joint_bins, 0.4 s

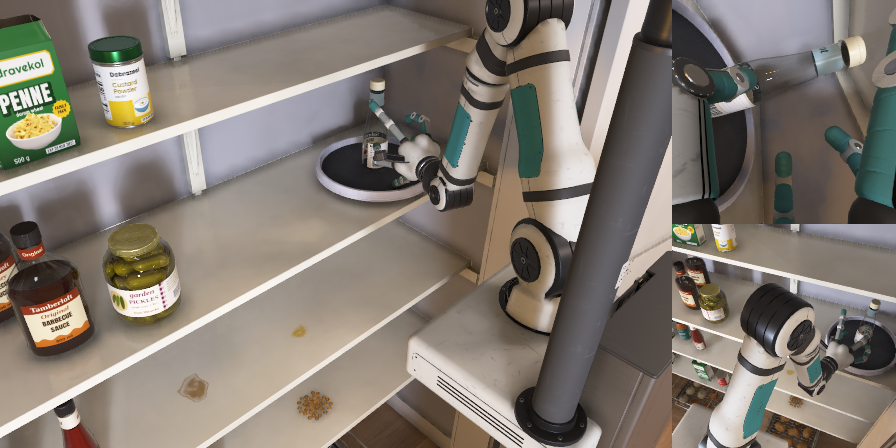R joints 22 23 143 0 -76 72, 578 -210 472, 93 -38 0, -36 -88 31, 81, tips 0 -49 146, 110 -35 132, 29 39 146, -29 39 146, -109 -37 132. Torso joints 970. Camera -237 720 1081, 61 -55 -57, -67 -74 0

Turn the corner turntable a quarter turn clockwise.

108 132 119 130 134 127 132 128 128 128 128 128 128 128 128 128 128 128 128 126 128 126 128
